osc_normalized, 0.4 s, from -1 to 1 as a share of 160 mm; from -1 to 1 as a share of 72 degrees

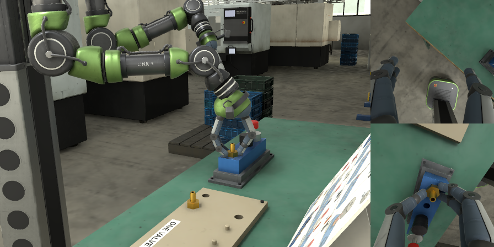R 493 -202 79, 1 -1 -100, -99 12 -1, 19, tips 0 -18 145, 12 19 146, -12 17 147. L 507 236 219, 37 7 -93, 8 -100 -4, 126, tips 0 75 145, 12 -74 147, -12 -74 147. Base. Camera 376 -1107 397, 0 97 -26, 100 -1 -3

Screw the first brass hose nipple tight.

[0.000, -0.007, -0.002, 0.009, -0.007, -0.530, 0.98, 0.000, 0.053, -0.030, 0.000, -0.040, -0.019, 0.000, -0.035, -0.018, 0.000, 0.000, 0.000, 0.000, 0.000, 0.000, -1.00, 0.000, 0.000, 0.000, 0.000, 0.000, 0.000, 0.000, 0.000, 0.000, 0.000, 0.000, 0.000]
